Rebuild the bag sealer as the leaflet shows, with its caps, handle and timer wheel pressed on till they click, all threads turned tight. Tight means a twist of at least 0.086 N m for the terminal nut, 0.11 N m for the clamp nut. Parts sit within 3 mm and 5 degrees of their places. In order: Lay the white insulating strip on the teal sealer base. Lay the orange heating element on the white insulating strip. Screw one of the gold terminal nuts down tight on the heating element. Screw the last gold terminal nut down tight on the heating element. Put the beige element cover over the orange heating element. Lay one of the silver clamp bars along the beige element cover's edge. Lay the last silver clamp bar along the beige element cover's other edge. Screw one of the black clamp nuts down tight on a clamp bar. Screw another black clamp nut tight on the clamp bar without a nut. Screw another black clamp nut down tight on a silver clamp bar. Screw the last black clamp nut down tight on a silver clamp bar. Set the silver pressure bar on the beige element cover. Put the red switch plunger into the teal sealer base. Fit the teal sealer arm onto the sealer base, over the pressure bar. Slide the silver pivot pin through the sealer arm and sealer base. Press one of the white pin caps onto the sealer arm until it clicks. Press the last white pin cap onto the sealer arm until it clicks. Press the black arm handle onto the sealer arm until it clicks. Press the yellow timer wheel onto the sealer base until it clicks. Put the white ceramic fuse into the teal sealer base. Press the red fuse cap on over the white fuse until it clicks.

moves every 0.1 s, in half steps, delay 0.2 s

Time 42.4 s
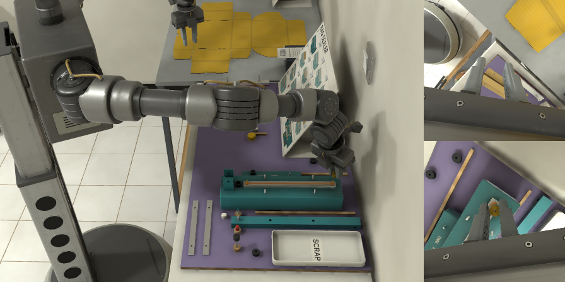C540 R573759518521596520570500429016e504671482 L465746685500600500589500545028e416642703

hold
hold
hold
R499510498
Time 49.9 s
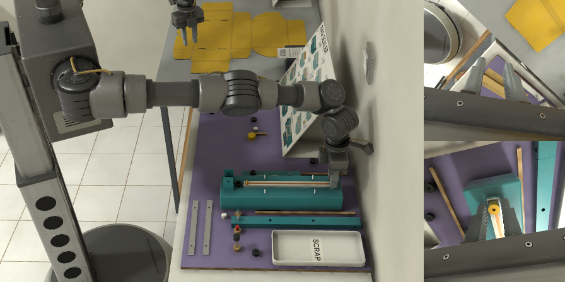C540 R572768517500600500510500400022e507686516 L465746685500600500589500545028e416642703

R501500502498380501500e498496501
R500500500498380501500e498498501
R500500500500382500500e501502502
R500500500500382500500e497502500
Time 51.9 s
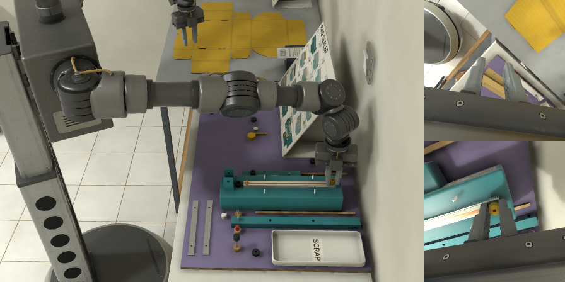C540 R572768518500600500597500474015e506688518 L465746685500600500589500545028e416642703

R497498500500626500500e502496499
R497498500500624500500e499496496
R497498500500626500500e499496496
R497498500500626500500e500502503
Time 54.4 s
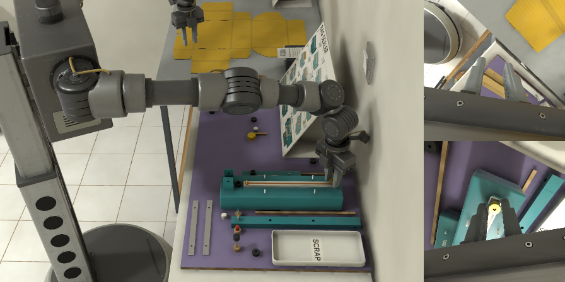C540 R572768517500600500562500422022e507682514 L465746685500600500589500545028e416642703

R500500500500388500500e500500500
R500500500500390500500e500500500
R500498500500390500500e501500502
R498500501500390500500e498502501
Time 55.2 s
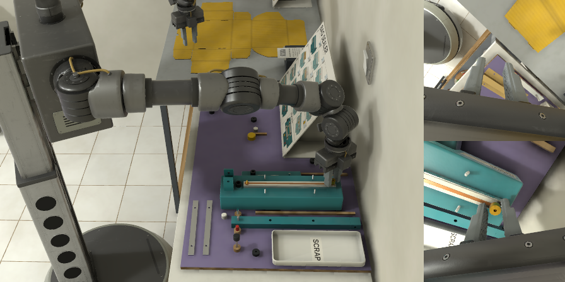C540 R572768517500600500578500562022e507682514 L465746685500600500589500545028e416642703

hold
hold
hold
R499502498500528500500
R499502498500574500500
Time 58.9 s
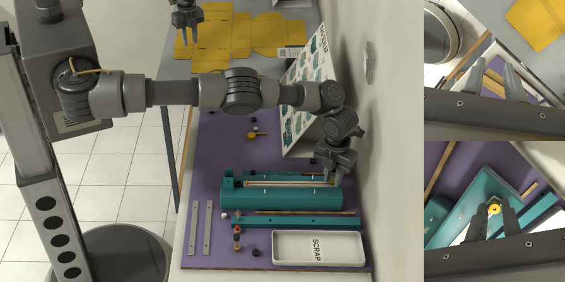C540 R572768517500600500583500444022e507682514 L465746685500600500589500545028e416642703

R500500500500374500500e500500500
R500498500500374500500e497500500
R500500500500374500500e500500500
R500498500500402500478e500498500
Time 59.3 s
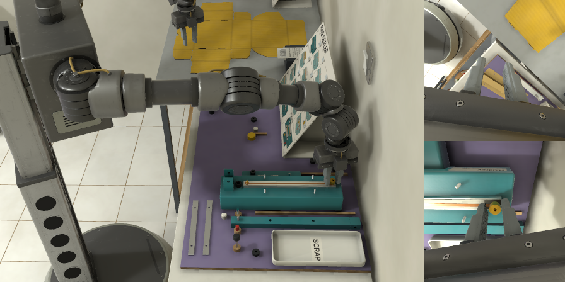C540 R572768517500600500595500530022e507682514 L465746685500600500589500545028e416642703

R500500500500450500500
R500500500
R500500500500498500500
hold
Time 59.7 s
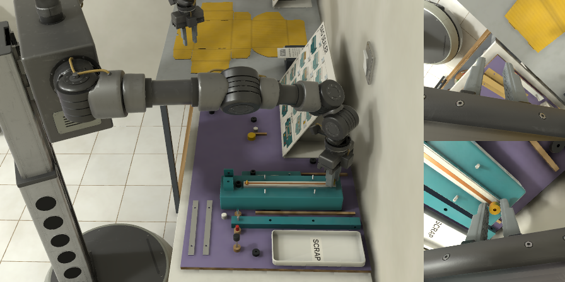C540 R572768517500600500565500576016e507682514 L465746685500600500589500545028e416642703

hold
R499500498500528500500
R499500498499576498500
R499500498500612500500
R499500498500624500500e494530524
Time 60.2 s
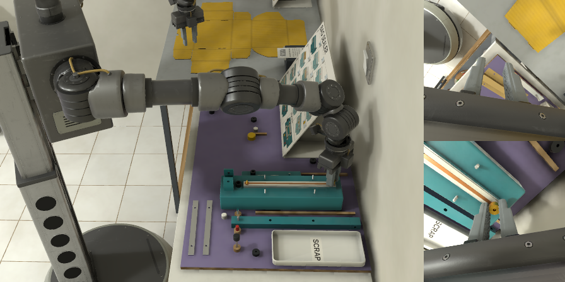C540 R572768517500600500569500572015e507683514 L465746685500600500589500545028e416642703

R499500498500626500500e498516513
R499500498500626500500e500504503
R499500498500626500500e502498499
R497500500500626500500e500496497
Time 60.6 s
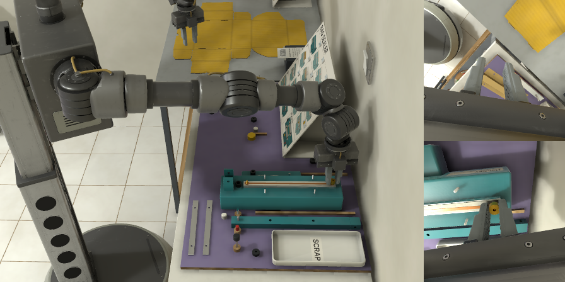C540 R572768518500600500600500497015e506688518 L465746685500600500589500545028e416642703

R497500500500624500500e501500502
R497500500498626501500e500498500
R497500500500626500500e500500500
R497500500500628500500e497506503
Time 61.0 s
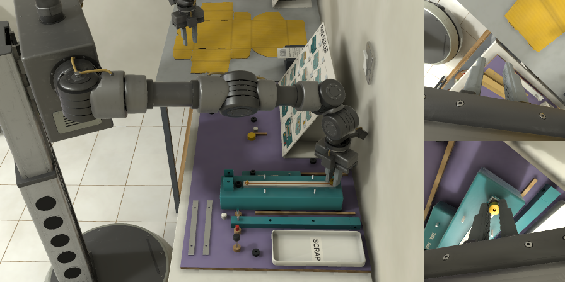C540 R572768517501600500560500420015e506688518 L465746685500600500589500545028e416642703

R497500500501626502500e498504501
R497500500501626502500
R497500500500598500500e500504503
R497500500500552500500
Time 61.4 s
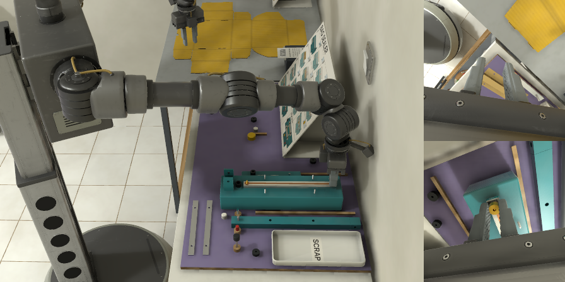C540 R572768517500600500475500403015e506688519 L465746685500600500589500545028e416642703

hold
hold
hold
R496500501500498500510
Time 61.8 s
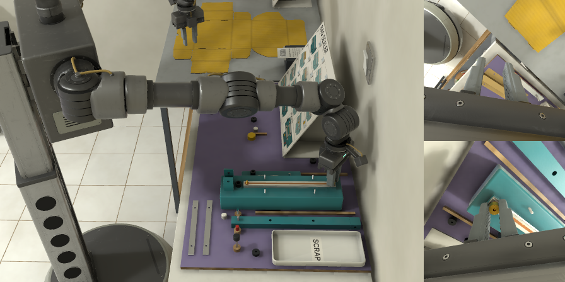C540 R572768517500600500435500424015e506689519 L465746685500600500589500545028e416642703

R496500501500498500507
hold
R500498500
R500498500501476502500
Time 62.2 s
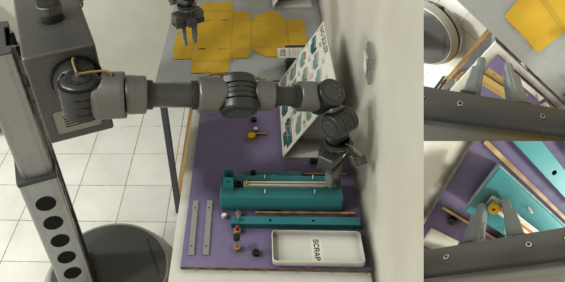C540 R572768517500600500435500424022e506689519 L465746685500600500589500545028e416642703

R502500499501436502500
R502500499500404500500
R500500500500390500500
R498498501500388500500e503474482
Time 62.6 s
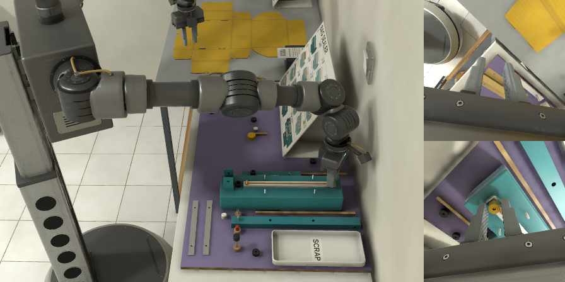C540 R572768517500600500460500408022e506687518 L465746685500600500589500545028e416642703

R499498498500390500500e503488492
R501498502500390500500e502494499
R500500500500390500500e500500500
R498502501500390500500e500502500
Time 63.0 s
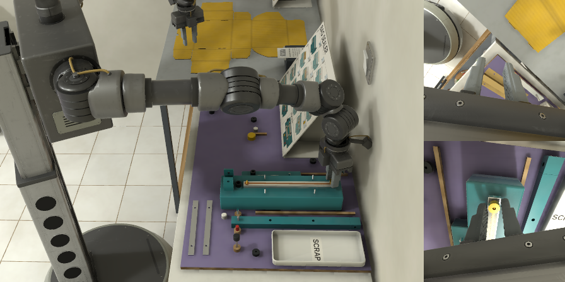C540 R572768517500600500537500407022e507682514 L465746685500600500589500545028e416642703

R499500498500390500500e500502500
R500500500500390500500e500500500
R500500500500390500500e500500500
R500500500500390500500e497502500
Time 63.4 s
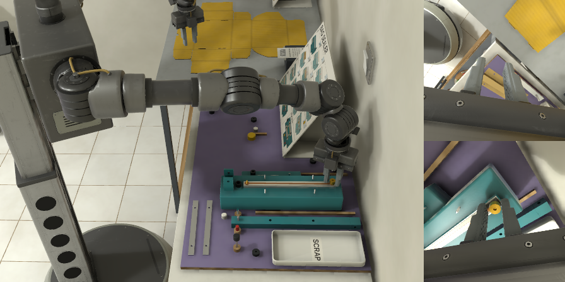C540 R572768517500600500592500460022e507682514 L465746685500600500589500545028e416642703

R500498500500390500500e500500500
R500500500500390500500e500500500
R500500500500390500500e500500500
R500500500500412500478e500500500
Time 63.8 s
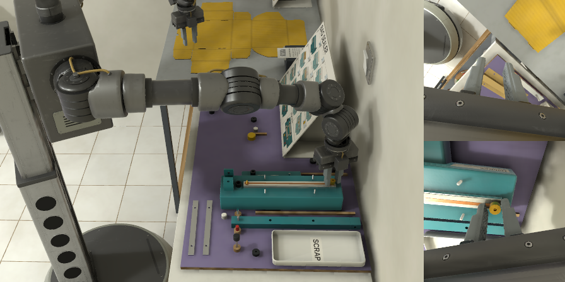C540 R572768517500600500593500537022e507682514 L465746685500600500589500545028e416642703

R500500500500454500500
hold
hold
hold
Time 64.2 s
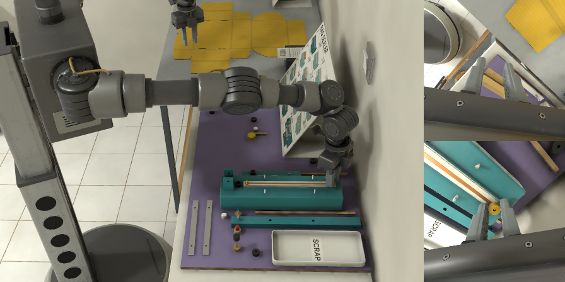C540 R572768517500600500564500577016e507682514 L465746685500600500589500545028e416642703

hold
R499500498500526500500
R499500498500574500500
R499500498500612500500
R499500498500626500500e497528524
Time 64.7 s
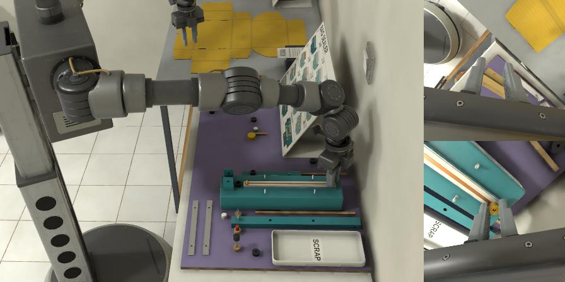C540 R572768517500600500569500573015e507683514 L465746685500600500589500545028e416642703

R499500498500628500500e497512508
R499500498500626500500e500504503
R497500500500626500500e500500500
R497498500500626500500e500496497
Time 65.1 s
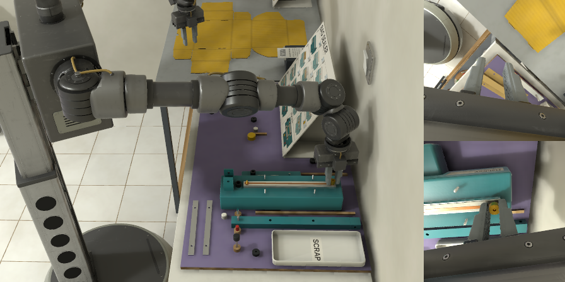C540 R572768517500600500600500498015e506688518 L465746685500600500589500545028e416642703

R497498500500628500500e502496499
R497498500500626500500e498502501
R497498500500626500500e498502501
R497498500500626500500e498502501
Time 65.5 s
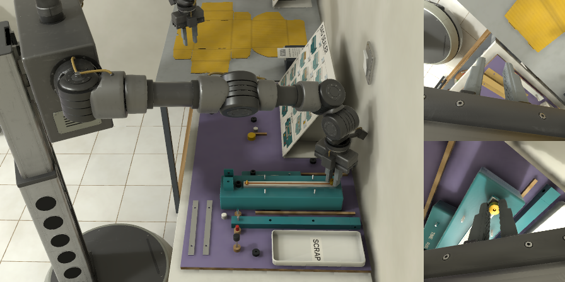C540 R572768517500600500561500421015e506688518 L465746685500600500589500545028e416642703

R497498500500626500500e498502501
R497498500500628500500
R497498500500600500500e500502503
R497498500500552500500
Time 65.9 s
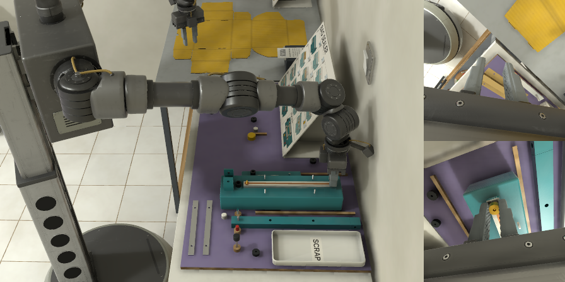C540 R572768517500600500476500403015e506688519 L465746685500600500589500545028e416642703

hold
hold
hold
R496498501501498502510
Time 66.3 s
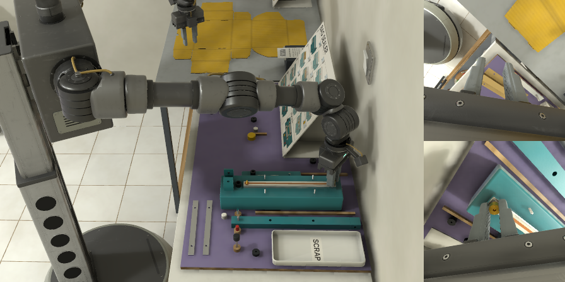C540 R572768517500600500436500424015e506689519 L465746685500600500589500545028e416642703

R496498501501498502507
hold
R500498500500500500500
R502500499500474500500
R502500499500426500500
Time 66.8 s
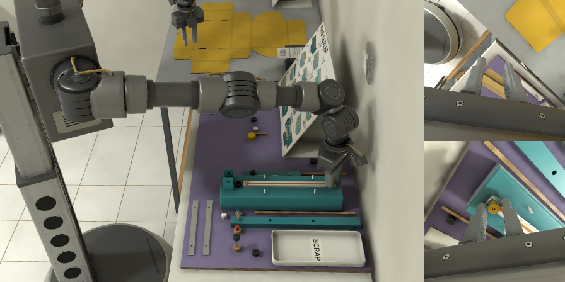C540 R572768517500600500436500423022e506689519 L465746685500600500589500545028e416642703

R502498499500388500500
R498498501500374500500e505466475
R498498501500374500500e501480486
R500500500500374500500e500494494
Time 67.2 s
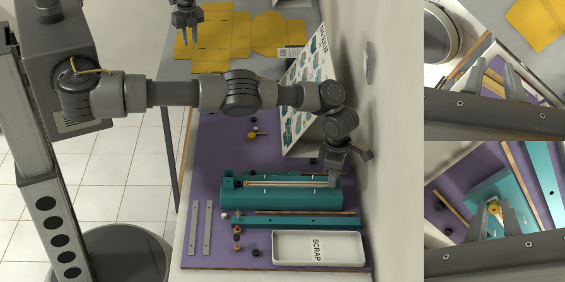C540 R572768517500600500475500403022e507685516 L465746685500600500589500545028e416642703

R500500500500376500500e499500498
R500500500500376500500e500502500
R500500500500374500500e500500500
R499500498500374500500e500502500
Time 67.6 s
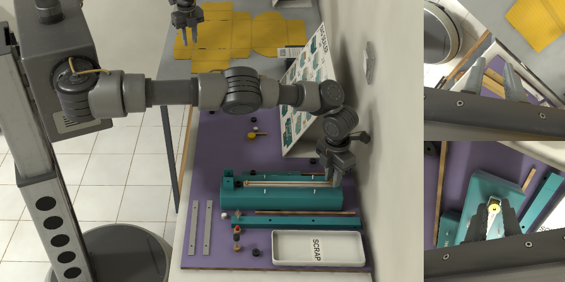C540 R572768517500600500560500420022e507682514 L465746685500600500589500545028e416642703

R498500501500372500500e500500500
R498500501500374500500e500500500
R500500500500374500500e500500500
R500500500500374500500e500500500
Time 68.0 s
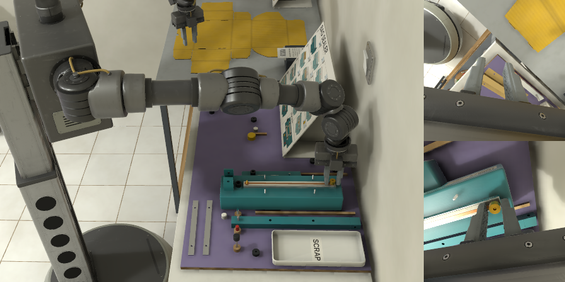C540 R572768517500600500600500497022e507682514 L465746685500600500589500545028e416642703

R499500498500400500478e501502502
R500498500500448500500
hold
hold
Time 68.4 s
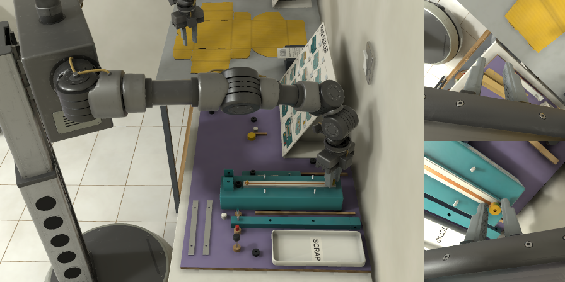C540 R572768517500600500569500572022e507682514 L465746685500600500589500545028e416642703

hold
hold
R499500498500528500500
R499500498500576500500
R499500498500612500500
